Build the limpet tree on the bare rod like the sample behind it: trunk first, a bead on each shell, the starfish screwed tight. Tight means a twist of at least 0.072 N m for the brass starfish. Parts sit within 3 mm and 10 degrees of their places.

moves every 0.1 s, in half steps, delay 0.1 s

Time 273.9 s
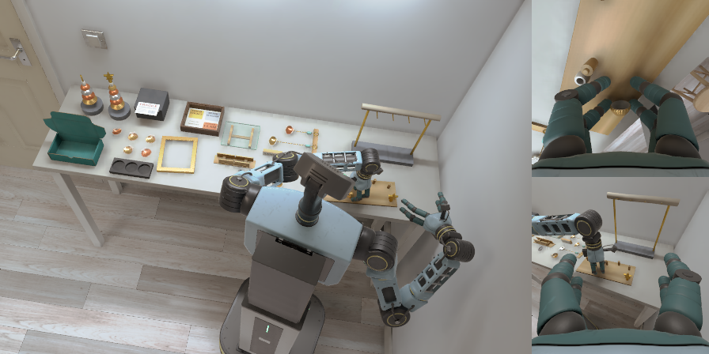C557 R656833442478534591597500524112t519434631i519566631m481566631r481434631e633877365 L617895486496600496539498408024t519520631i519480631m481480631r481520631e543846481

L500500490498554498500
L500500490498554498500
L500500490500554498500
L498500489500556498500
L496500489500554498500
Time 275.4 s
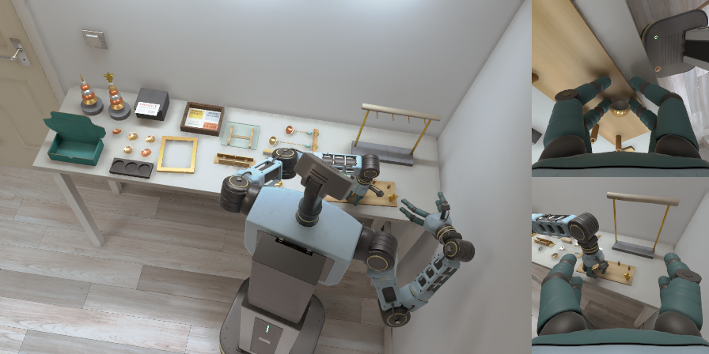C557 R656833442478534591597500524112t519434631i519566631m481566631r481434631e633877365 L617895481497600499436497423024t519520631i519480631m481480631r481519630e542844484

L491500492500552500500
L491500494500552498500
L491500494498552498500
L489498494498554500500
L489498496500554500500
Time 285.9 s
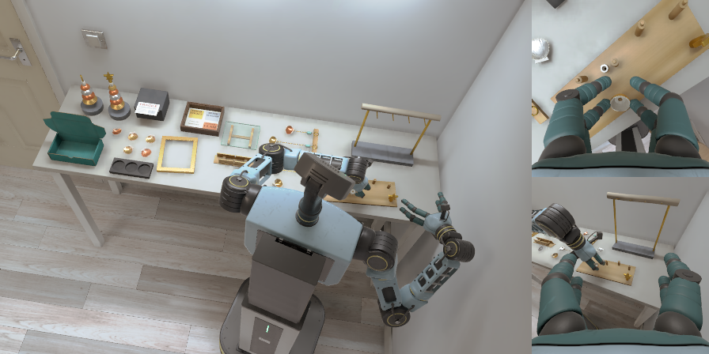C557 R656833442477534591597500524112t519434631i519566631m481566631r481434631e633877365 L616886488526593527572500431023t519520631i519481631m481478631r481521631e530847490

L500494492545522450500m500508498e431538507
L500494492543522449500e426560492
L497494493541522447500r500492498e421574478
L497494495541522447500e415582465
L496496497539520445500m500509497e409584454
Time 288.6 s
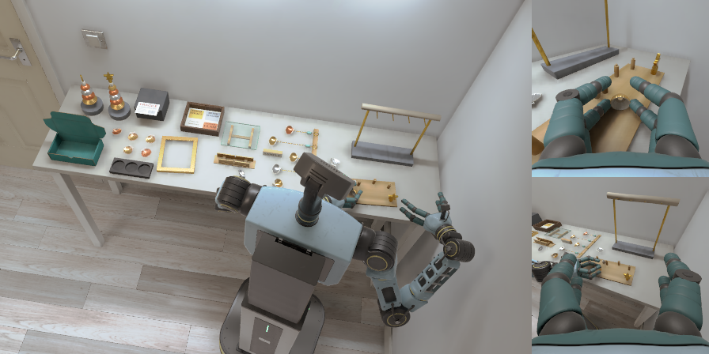C557 R656833442478534591597500524112t519434631i519566631m481566631r481434631e633877365 L616891486587516547548500412023t519520631i519480631m481479631r481521631e492880464

L483502493e485508475
L483502493e485508475
L483504493m500512496e485508473
L485504493r500487496e487508473
L487504491e489506473
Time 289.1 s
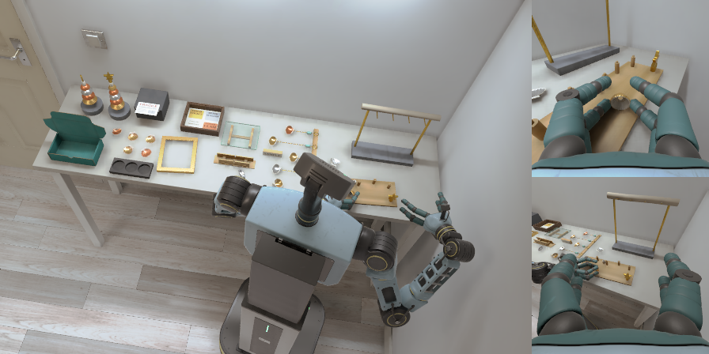C557 R656833442478534591597500524112t519434631i519566631m481566631r481434631e633877365 L613892484586516548549500413023t519520631i519480631m481479631r481521631e488882458

L491502494m500512496r500488496e492504480
hold
hold
hold
hold
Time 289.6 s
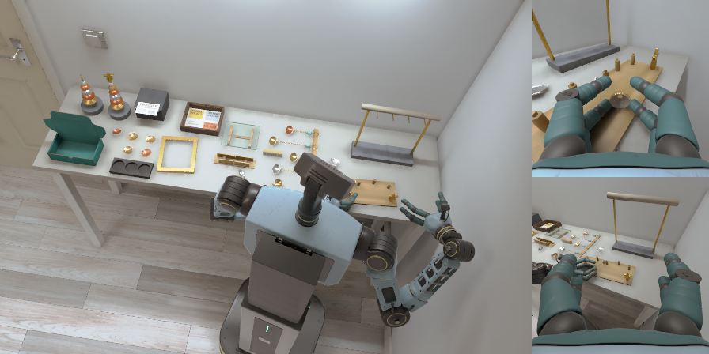C557 R656833442478534591597500524112t519434631i519566631m481566631r481434631e633877365 L612892483586516548549500413023t519520631i519480631m481480631r481519631e488882456

L498494500497500505500m500511497r500489496e503500507
L500490502493500515500e507498514
L497486504487500524500
L495488503482500531500r500490497
L489492502479498537500m500512497
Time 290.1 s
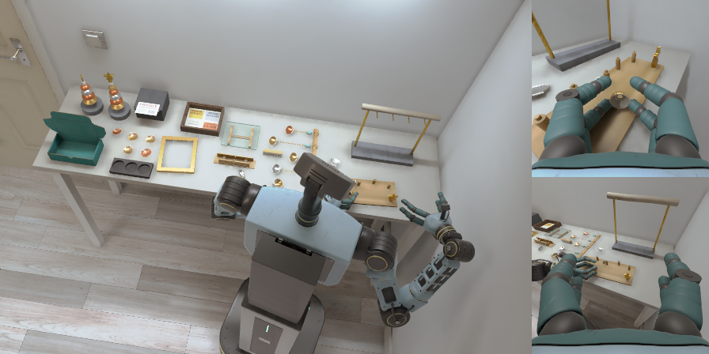C557 R656833442478534591597500524112t519434631i519566631m481566631r481434631e633877365 L611891484584527547549500413023t519520631i519480631m481480631r481519631e489882459

L485496501478498540500
L486498499480500537500
L488500498484500531500r500490497
L490502498488500522500
L494504499491500515500
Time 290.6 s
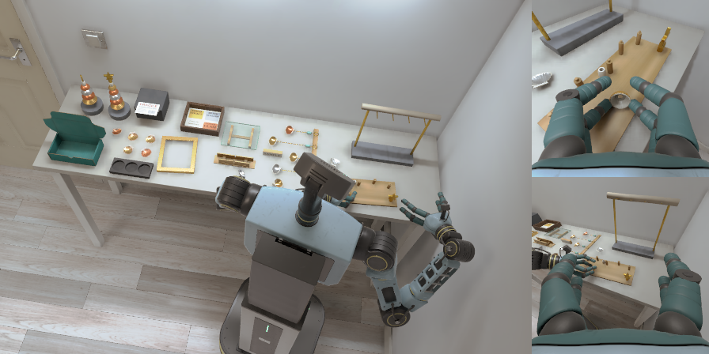C557 R656833442478534591597500524112t519434631i519566631m481566631r481434631e633877365 L609891484575551543550500413023t519520631i519480631m481480631r481520631e493879466

L496504501r500490497
L498504500m500511496
hold
Lt500506500i500494500m500505497r500496498
Lt500509500i500490500m500500498r500501498
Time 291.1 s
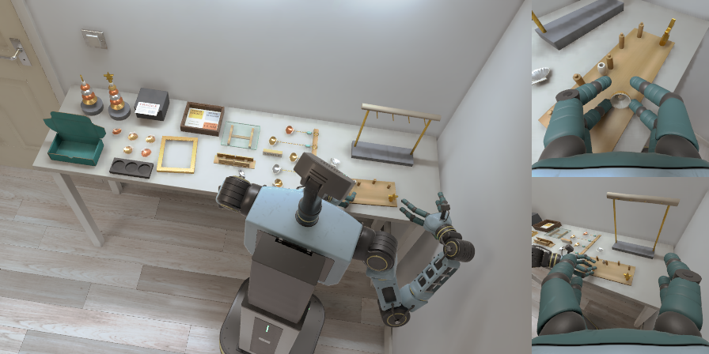C557 R656833442478534591597500524112t519434631i519566631m481566631r481434631e633877365 L609892484573554542550500413024t519520631i519480631m481480631r481520631e494879467

L496500499m500498498r500503498
Li500495500m500497499r500503499
Lm500496500r500504500
Lm500494501r500505501
L498498500500500502500m500494502r500505502
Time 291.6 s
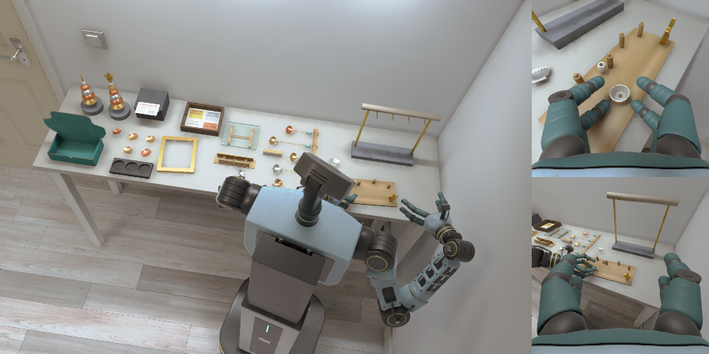C557 R656833442478534591597500524112t519434631i519566631m481566631r481434631e633877365 L609893484573554542550500413041t519529631i519471631m481476630r481525630e494879467

L502496500496500507500r500504501
L504494503491500516500m500496501e532490523
L507492505482500529500m500498500
L509492508476500540500
L511494506472500549500
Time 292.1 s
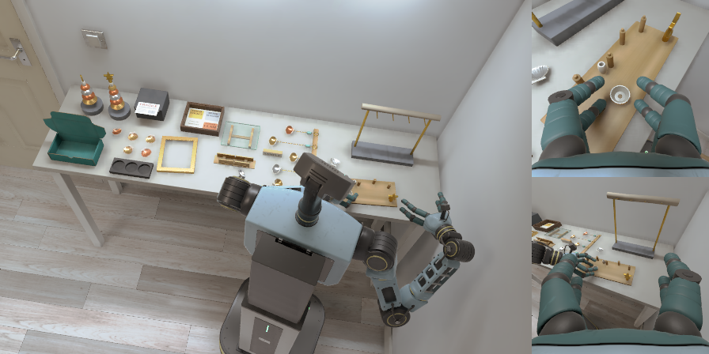C557 R656833442478534591597500524112t519434631i519566631m481566631r481434631e633877365 L610892485567563539550500414041t519529631i519471631m481471631r481529631e498878470

L511496504469500555500
L510498502468502557500
L510500502466502559500
L507502504466500559500
L507504504466500559500
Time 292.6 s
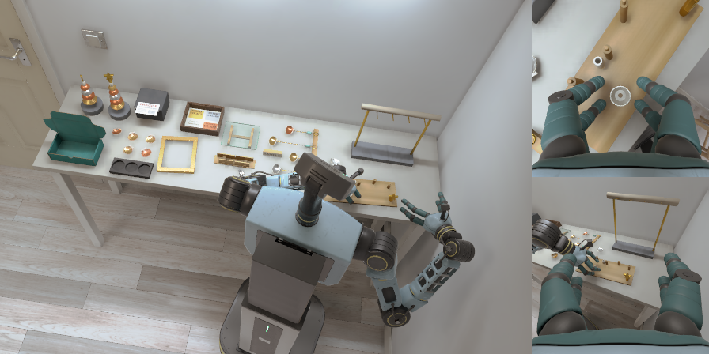C557 R656833442478534591597500524112t519434631i519566631m481566631r481434631e633877365 L612893486535591520550500413041t519529631i519471631m481471631r481529631e521870475

L508504502466500557500e600432512
L506504501469500555500e590420518
L504502501473500546500e571422520
L500502500481500535500e554434517
L498500500488500520500
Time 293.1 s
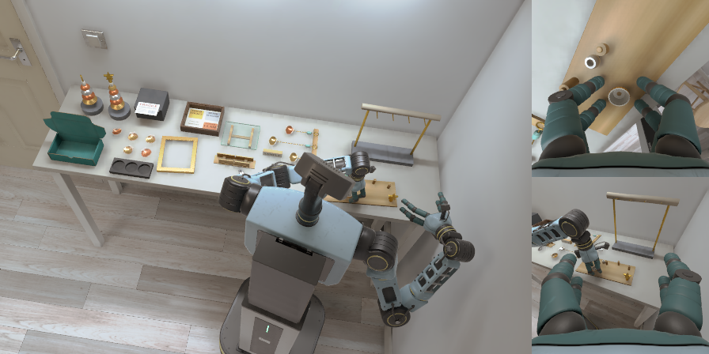C557 R656833442478534591597500524112t519434631i519566631m481566631r481434631e633877365 L613895486501600501550500413041t519529631i519471631m481471631r481529631e538857478

hold
hold
hold
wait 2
L500500502500492498500t500499500m500501500r500499500e503492507
L503500507500482498500e500484512
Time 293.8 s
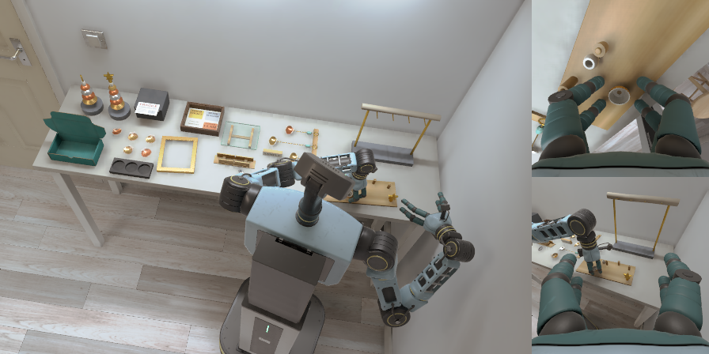C557 R656833442478534591597500524112t519434631i519566631m481566631r481434631e633877365 L613895486497600498550500413041t519529631i519471631m481471631r481529631e539854479

L506500509503472496500e499480516
L508500512503464496500e499478516
L506500511503464496500
L504498509503468496500
hold
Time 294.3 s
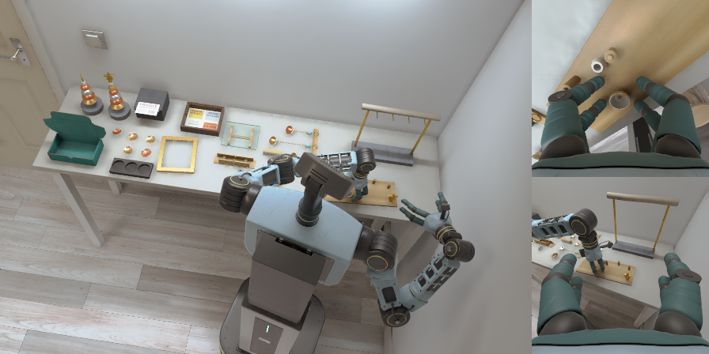C557 R656833442478534591597500524112t519434631i519566631m481566631r481434631e633877365 L614895488499600499566500425041t519528631i519471631m481472631r481528631e539851481

L502498502
hold
Lt500495500i500505500m500505500r500495500
hold
Lt500495500i500505500m500505500r500495500
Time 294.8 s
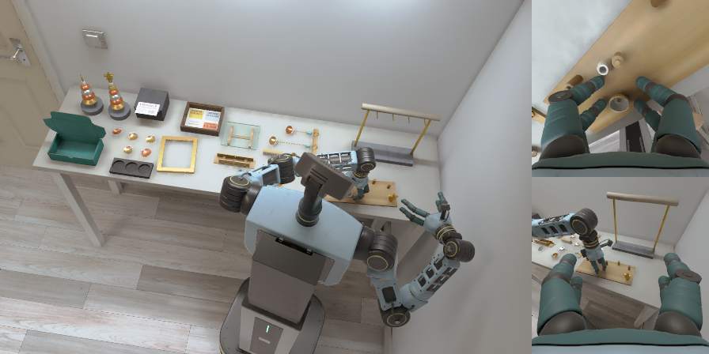C557 R656833442478534591597500524112t519434631i519566631m481566631r481434631e633877365 L615895489500600500571500429039t519527631i519472631m481472631r481527631e539851481

Lt500495500i500505500m500505500r500495500
Lt500497499i500504499m500503499r500497499
Lt500494499i500509498m500509498r500492498
Lt500492497i500514495m500514495r500486495
Lt500491497i500514495m500516495r500484495
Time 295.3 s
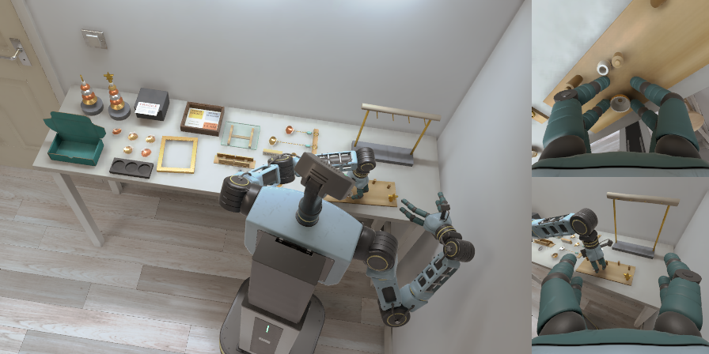C557 R656833442478534591597500524112t519434631i519566631m481566631r481434631e633877365 L615895489500600500571500429024t519520631i519480631m481478631r481522631e539851481

Lt500503501i500496501m500501500r500499500
Lm500501501r500499501
Li500490504
hold
Lm500503500r500497500
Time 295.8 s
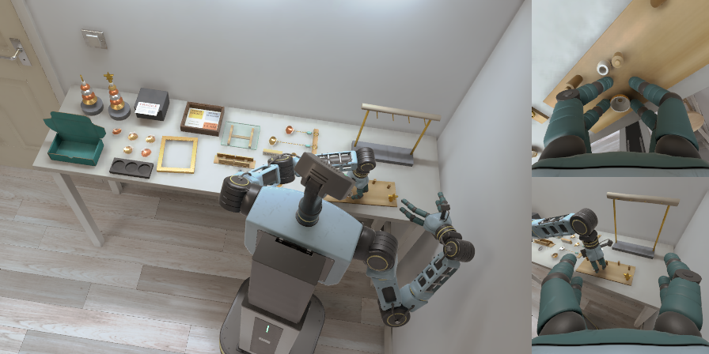C557 R656833442478534591597500524112t519434631i519566631m481566631r481434631e633877365 L615895489500600500571500429021t519519631i519482630m481478631r481522631e539851481

L496498499r500496500
L496490499m500504499
L496478497503500496500r500496499
L496462497508502491500
L497448495515504485500m500505499r500495499
L493434496523510476500r500495498
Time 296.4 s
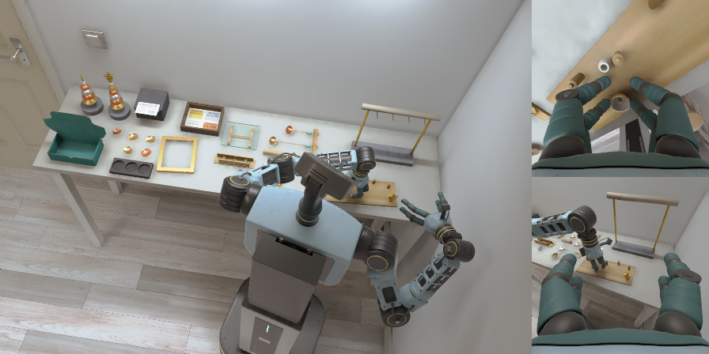C557 R656833442478534591597500524112t519434631i519566631m481566631r481434631e633877365 L615891489502600502570500429023t519520631i519480631m481478632r481522632e538851483

L490430500527514469500
L482444509529522465500m500506498r500494498
L477462516530530463500
L473480521528534463500
L471490525526538462500m500506498e398522529
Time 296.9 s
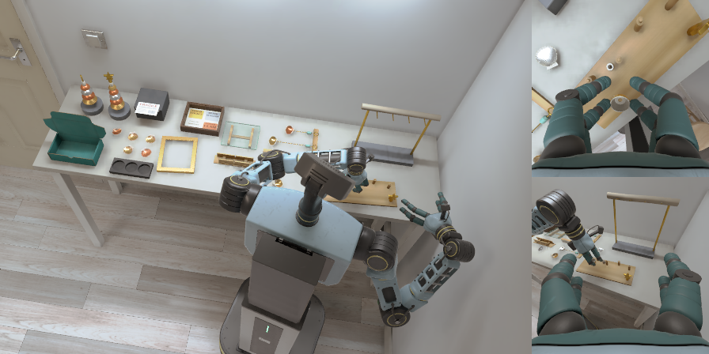C557 R656833442477534591597500524112t519434631i519566631m481566631r481434631e633877365 L613881490522596517562500422023t519520631i519480631m481479632r481521631e529853487

L468494526524538460500r500494498e389522523
L466496528522540460500m500507498
L466496528519540457500r500493498
L466496530519540457500
L466498530515538454500
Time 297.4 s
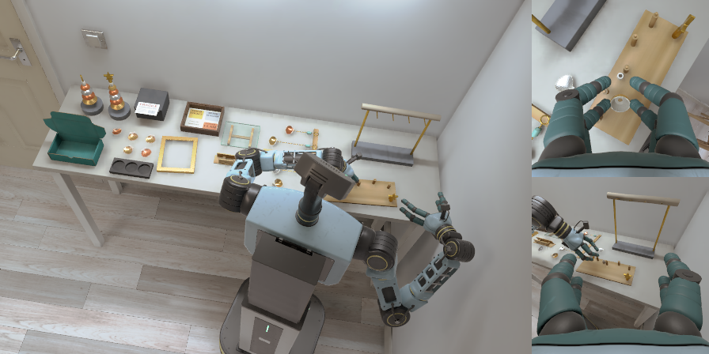C557 R656833442477534591597500524112t519434631i519566631m481566631r481434631e633877365 L608879496555581522538499407023t519520631i519480631m481479631r481521631e503858491

L466500530513538454500m500508498
L466510528511534455500r500492498
L471522525508528459500
L478536516507520465500
L484548509505514473500m500508498
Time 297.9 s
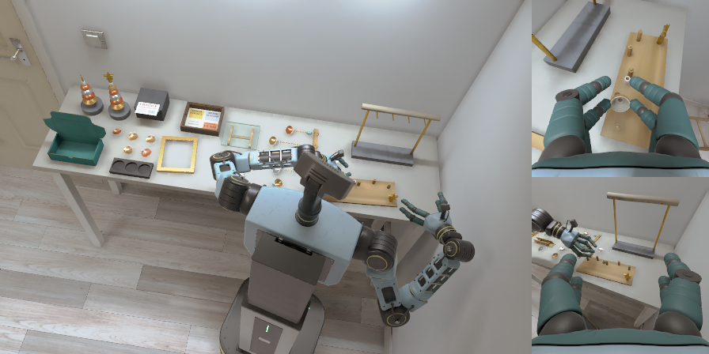C557 R656833442477534591597500524112t519434631i519566631m481566631r481434631e633877365 L603881502579560511515499401023t519520631i519480631m481479631r481521631e483860487

L489550502504508478500m500509498
L494546501502504482500r500491498
L496532499
Lm500509497
hold
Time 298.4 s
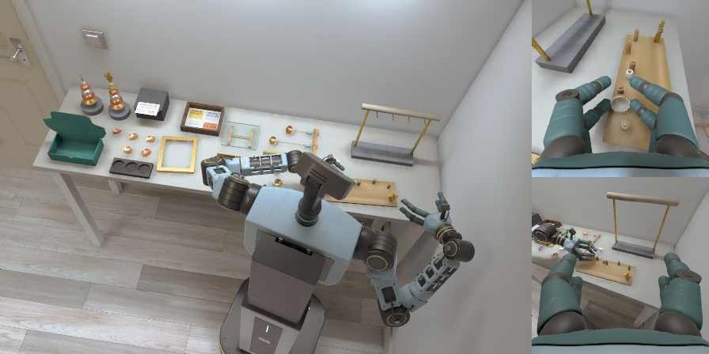C557 R656833442478534591597500524112t519434631i519566631m481566631r481434631e633877365 L602889502587549508510500400023t519520631i519480631m481479631r481521631e479863483

hold
Lm500509497r500490497
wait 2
L500502498501502496500
L502504498502502492500m500510497r500489497
L504506499502502490500
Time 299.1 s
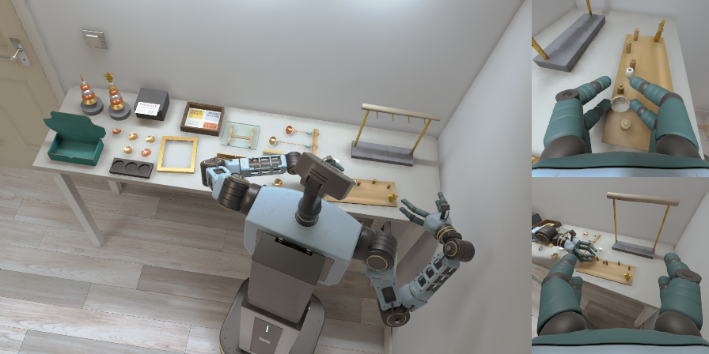C557 R656833442478534591597500524112t519434631i519566631m481566631r481434631e633877365 L602890502588548508509500400023t519520631i519480631m481479631r481521631e478863483

L504506499502500492500r500489496
L502506498
L502504498
L500504498500500498500r500489496
Lt500507500i500494500m500504498r500495497
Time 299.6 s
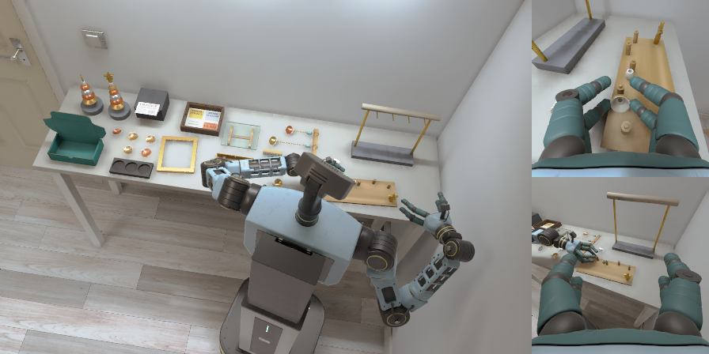C557 R656833442478534591597500524112t519434631i519566631m481566631r481434631e633877365 L603891502589544508509500400023t519520631i519480631m481479631r481521631e479863482

Lt500508500i500492500m500501498r500498498
Lm500501498r500499498
Lm500500498r500500499
Lm500500499r500501500
Lm500499500r500502500
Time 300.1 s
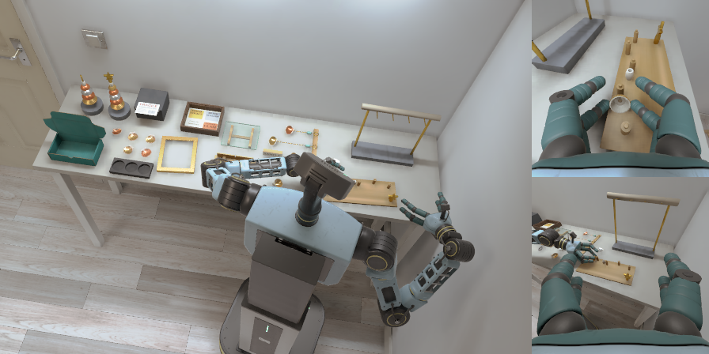C557 R656833442478534591597500524112t519434631i519566631m481566631r481434631e633877365 L603891502590544508509500400039t519527631i519473631m481477630r481522630e479864482

L498498498500500502500m500498500r500502500
L500498498500500508500m500497501r500503501e506492511
L502496498498500518500m500496501r500504501e517490518
L506498499498500532500
L508496502495500544500m500498501
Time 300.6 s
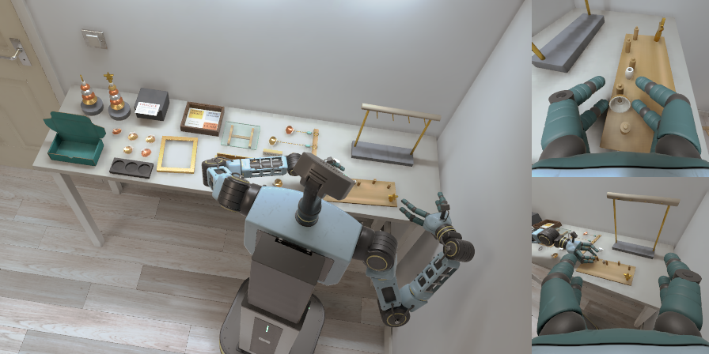C557 R656833442478534591597500524112t519434631i519566631m481566631r481434631e633877365 L603891502587549508509500400039t519528631i519472631m481474630r481526630e479863483

L510498502495500554500
L510498500494500560500
L511500498496500562500
L510500500495500564500
L510500500495500564500
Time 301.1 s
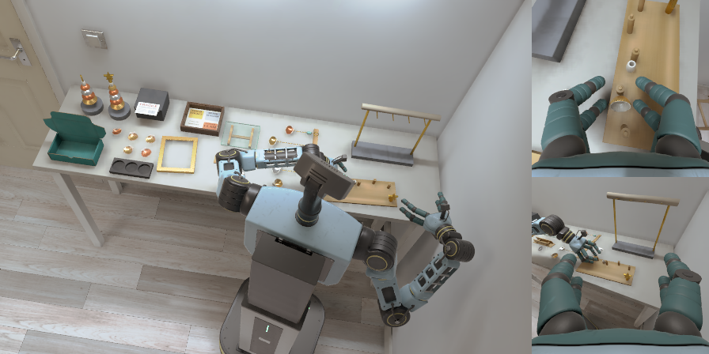C557 R656833442478534591597500524112t519434631i519566631m481566631r481434631e633877365 L605893503561579505509500400039t519528631i519472631m481473631r481527631e496857492

L510502500495500566500
L508502500495500566500
L508504500495500564500
L506504499496500562500
L506504499495500558500
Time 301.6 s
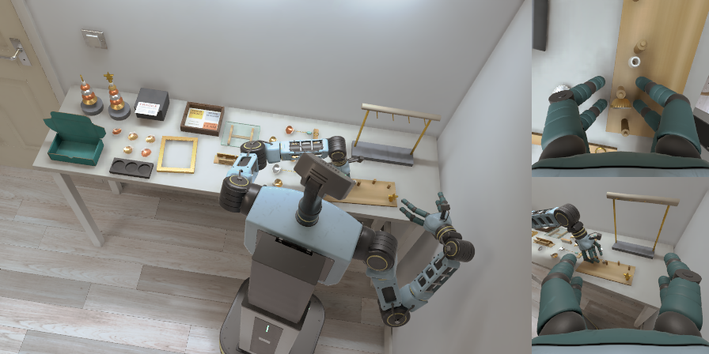C557 R656833442478534591597500524112t519434631i519566631m481566631r481434631e633877365 L607894503522598502509500400039t519528631i519472631m481473631r481527631e519848494

L505502497497500548500
L502502498497500538500
hold
L498498500500500512500
hold
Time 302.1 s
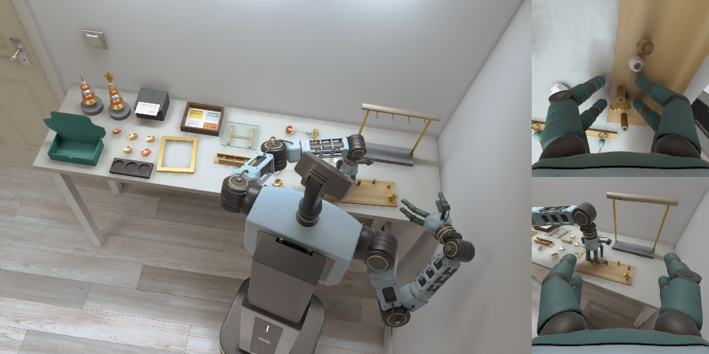C557 R656833442478534591597500524112t519434631i519566631m481566631r481434631e633877365 L607895503498600499509499400039t519528631i519472631m481473631r481527631e532843491

hold
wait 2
L493500496
L489500496t500495500i500505500m500505500r500496501
hold
L492500498t500495500i500505500m500505500r500496500
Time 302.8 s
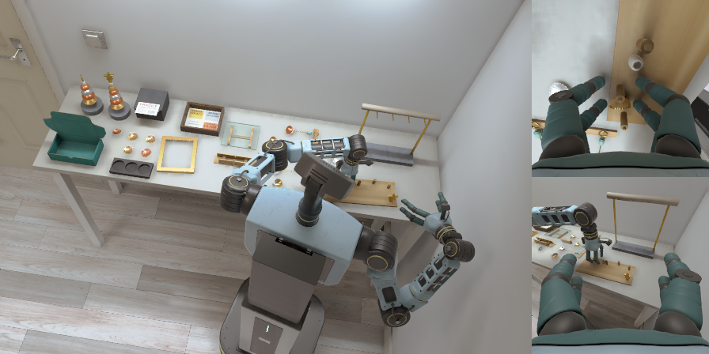C557 R656833442478534591597500524112t519434631i519566631m481566631r481434631e633877365 L607895503496600500509500400038t519527631i519473631m481473631r481527631e533842491

L496500499500500502500t500499500i500502500m500501500r500499500
Lt500496499i500507498m500506498r500493498
Lt500493498i500512497m500512497r500488497
Lt500490497i500516495m500517495r500483495
Lm500516495r500484495
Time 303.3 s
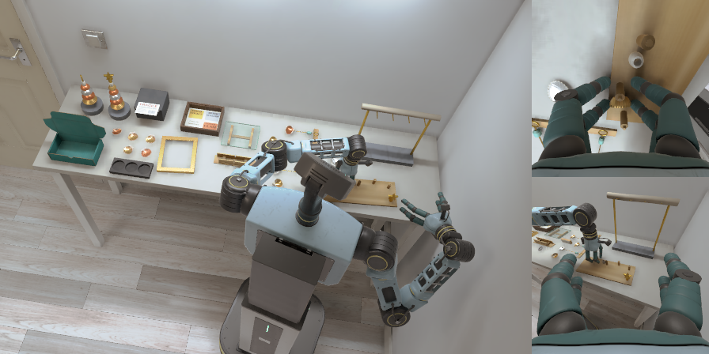C557 R656833442478534591597500524112t519434631i519566631m481566631r481434631e633877365 L606895502495600499509500400017t519518630i519484629m481479631r481521631e533843491

Lt500504502i500493502m500501500r500499500
Lm500500501
hold
Lm500502500r500497500
hold
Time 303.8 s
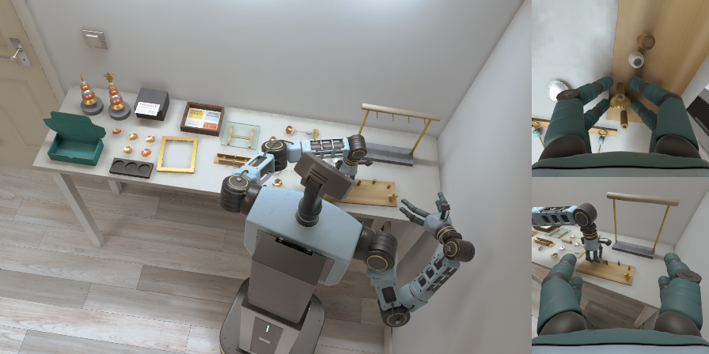C557 R656833442478534591597500524112t519434631i519566631m481566631r481434631e633877365 L606895502495600499509500400021t519519631i519482630m481478632r481522631e533843491

Lm500503499
Lm500504499r500496500
L496498499
L496490499500500498500m500504499e495492505
L494480499501498496500m500505499r500495499e488490510
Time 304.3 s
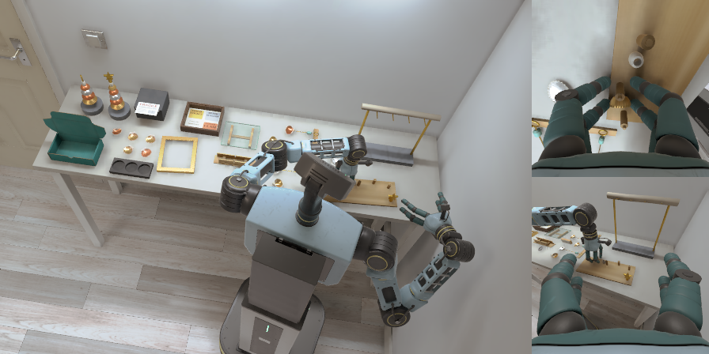C557 R656833442478534591597500524112t519434631i519566631m481566631r481434631e633877365 L606895502495600499509500400024t519520631i519480631m481478631r481522632e533843491

L492466498503498486500
L492454498503496476500r500495498
L490438498505496462500m500505499r500494498
L489428496505494452500m500506499
L492436488507488444500r500494498
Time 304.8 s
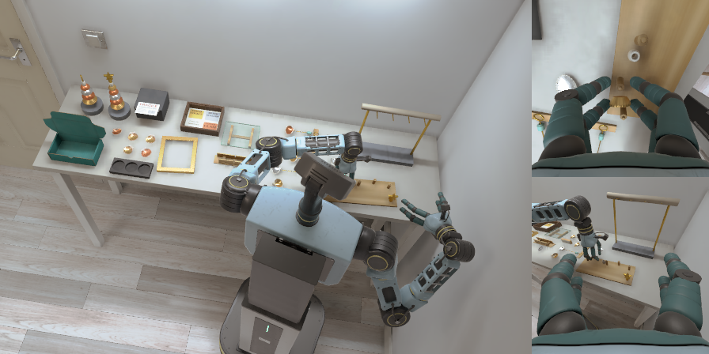C557 R656833442477534591597500524112t519434631i519566631m481566631r481434631e633877365 L605889502506600501510500401024t519520631i519480631m481478632r481521632e526842494

L498454481508484440500
L503474472510480439500m500507498r500494498
L507488465512480437500
L510494461512478437500
L510498459514478438500m500508498r500493498
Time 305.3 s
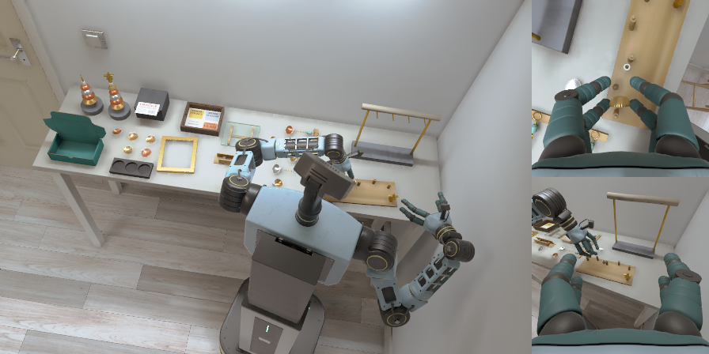C557 R656833442477534591597500524112t519434631i519566631m481566631r481434631e633877365 L606880499543590510521501402024t519520631i519480631m481478632r481521631e509849496

L510500459516478438500
L509500457518478438500e440564453
L509502455522478439500e448568443
L509504455524478440500m500508497
L508512459524480441500r500492497
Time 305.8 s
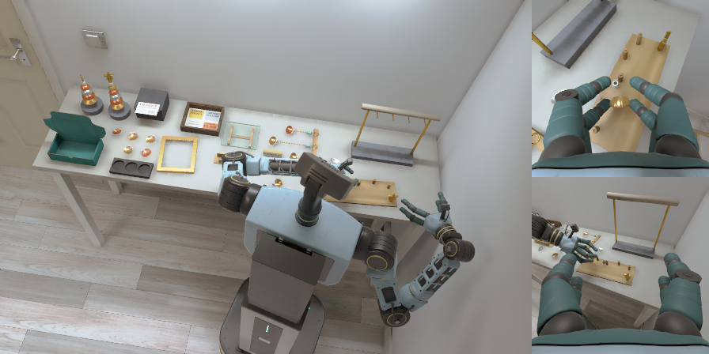C557 R656833442477534591597500524112t519434631i519566631m481566631r481434631e633877365 L609880492572563529536501407024t519520631i519480631m481479632r481521631e496862488

L505524464523482445500m500509497
L501540474521486455500
L497552483520490463500
L496554489516494473500r500491498e477548412
L493548493512496480500e481540419
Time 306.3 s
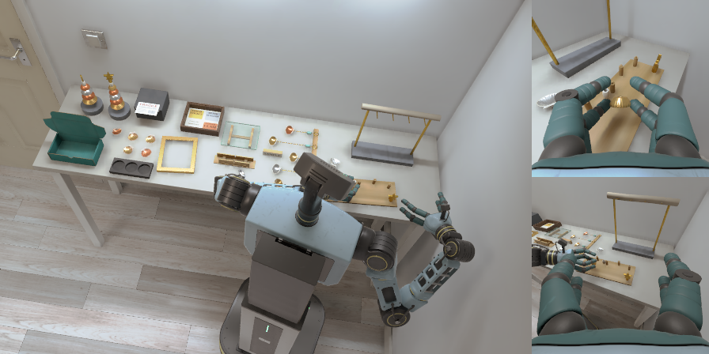C557 R656833442478534591597500524112t519434631i519566631m481566631r481434631e633877365 L611884487584531545547500412024t519520631i519480631m481479631r481521631e490875472

L493534493509498487500e489526441
Lm500509497
hold
L498502500r500490497
Lm500509497
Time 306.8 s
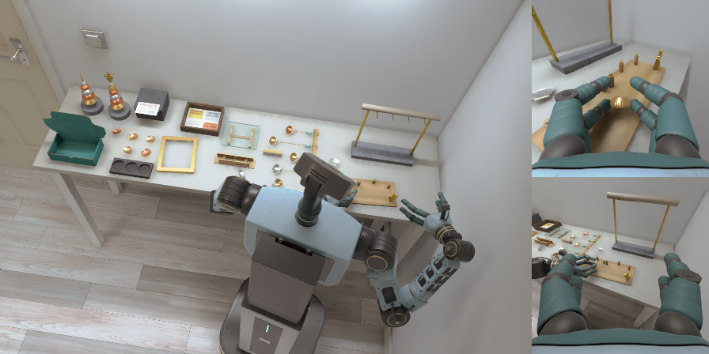C557 R656833442478534591597500524112t519434631i519566631m481566631r481434631e633877365 L611890486586521547548500413024t519520631i519480631m481479631r481521631e487880462

hold
Lr500489497
Lm500510497
Lm500510498
hold
Lr500489497
L498504500r500489497
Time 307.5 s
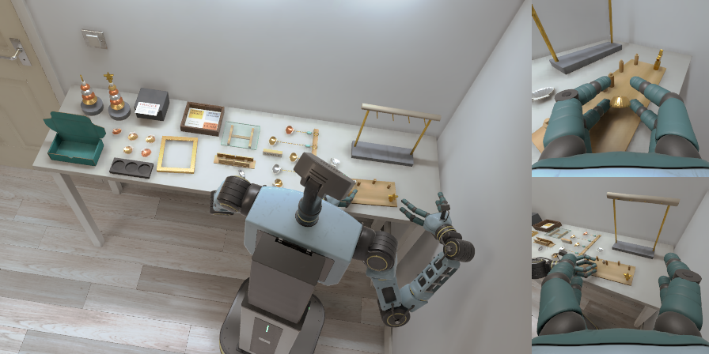C557 R656833442478534591597500524112t519434631i519566631m481566631r481434631e633877365 L611890486586521548549500413024t519520631i519480631m481479632r481521631e487880461

L498508500m500511497e499508484
L498510500r500489497e501510476
L496510499e499510473
hold
Lt500506500i500494500m500506497r500495498
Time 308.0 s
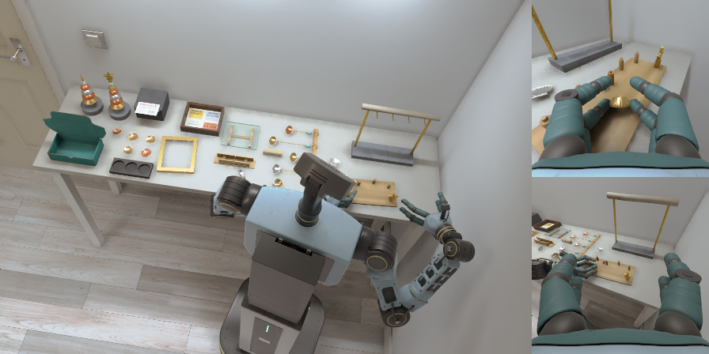C557 R656833442478534591597500524112t519434631i519566631m481566631r481434631e633877365 L611892486586521547548500413024t519520631i519480631m481479632r481521631e487881459

Lt500510500i500490500m500501497r500500498
L498500498m500499498r500501499
Lm500498499r500502499
Li500498500m500497499r500503499
Lm500496500r500504500
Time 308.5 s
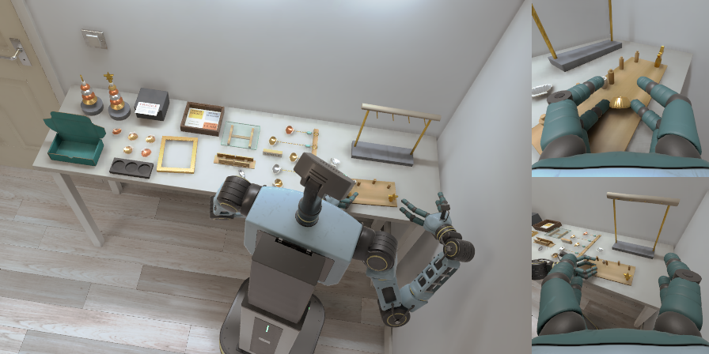C557 R656833442478534591597500524112t519434631i519566631m481566631r481434631e633877365 L611892486586521548549500413043t519530631i519471631m481477630r481523630e487882457

L498498500m500495501r500505501
L500496502497498505500m500495501r500505501
L500494502493498513500m500496501
L502492502488500522500m500498501
L504490503482500531500
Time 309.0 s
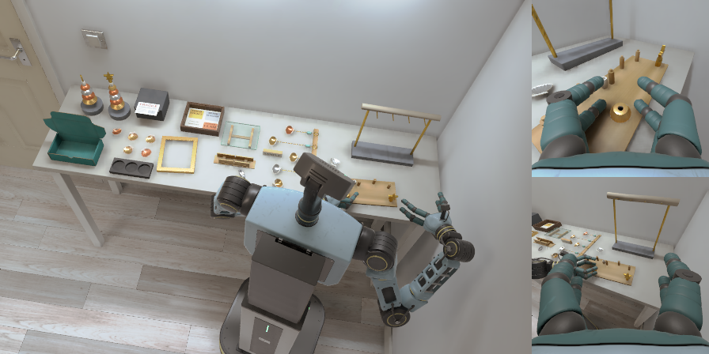C557 R656833442478534591597500524112t519434631i519566631m481566631r481434631e633877365 L611892486584526548549500413043t519530631i519471631m481471631r481529631e488881460

L505492503479500537500
L506494501478502538500
L506496501478502540500
L506498501478502540500e556476548
L506498501478500540500
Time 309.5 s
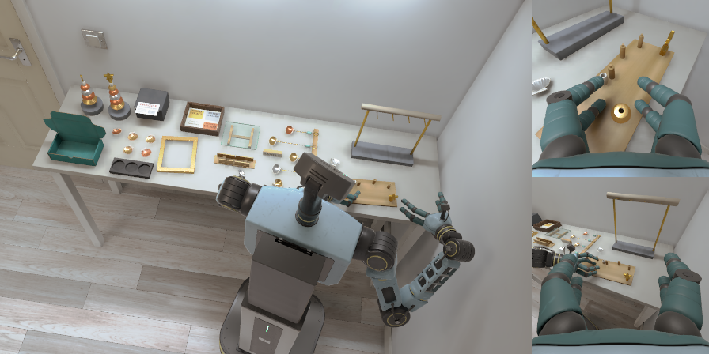C557 R656833442478534591597500524112t519434631i519566631m481566631r481434631e633877365 L612891487575550543549500413043t519530631i519471631m481471631r481529631e494878468

L506498501478500538500
L504498501481500533500
L502498500485502526500
L500498500491502516500
hold
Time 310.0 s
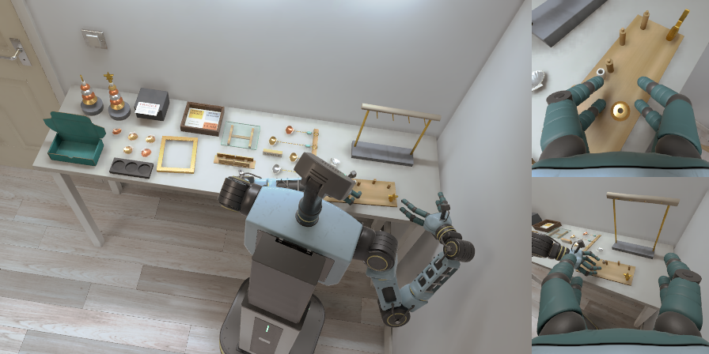C557 R656833442478534591597500524112t519434631i519566631m481566631r481434631e633877365 L613892487562571534549500413043t519530631i519471631m481471631r481529631e505874475

hold
L498498500500500502500
hold
hold
hold
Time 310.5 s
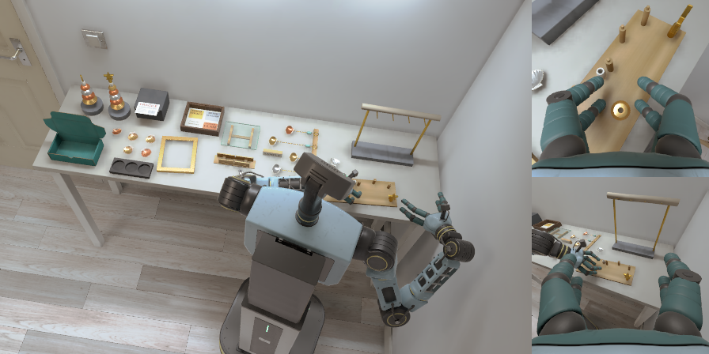C557 R656833442478534591597500524112t519434631i519566631m481566631r481434631e633877365 L613892488560573533549500413043t519530631i519471631m481471631r481529631e507873475

L493500495
L489502492
L487506491
L489506492
L491506494
hold
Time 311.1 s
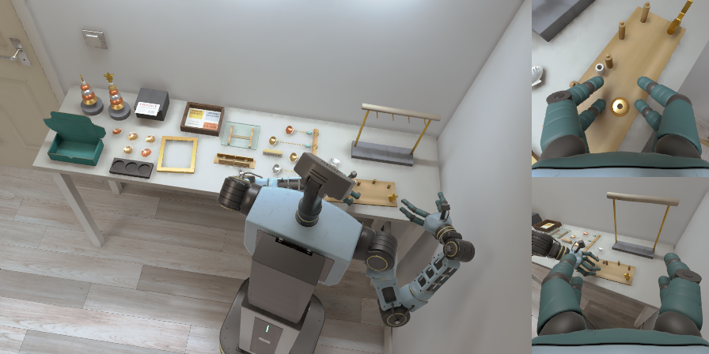C557 R656833442478534591597500524112t519434631i519566631m481566631r481434631e633877365 L612893487560573533549500413043t519530631i519471631m481471631r481529631e506874475

hold
Lt500494500i500505500m500506500r500495500
Lt500488500i500511500m500512500r500489500
Lt500488500i500511500r500488500
L498504500i500511500m500513500r500488500
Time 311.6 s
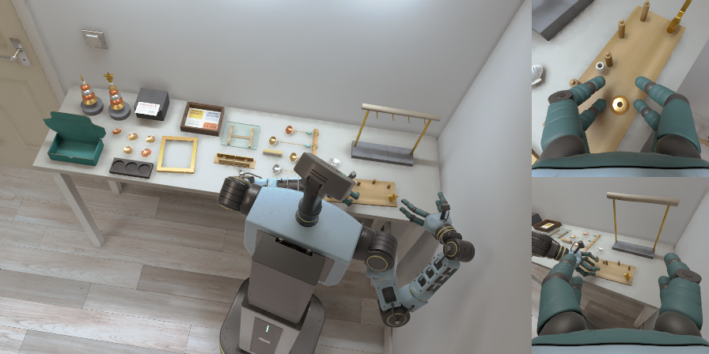C557 R656833442478534591597500524112t519434631i519566631m481566631r481434631e633877365 L611893486560573534549500413034t519525631i519474631m481472631r481526631e505874475

Lt500495500i500504500m500507499r500495500
Lt500496500i500504500m500507499r500496500
L500504498t500498499i500502499m500507498r500497499
Lt500496498i500507497m500512496r500492497
Lt500494497i500511496m500516495r500487495
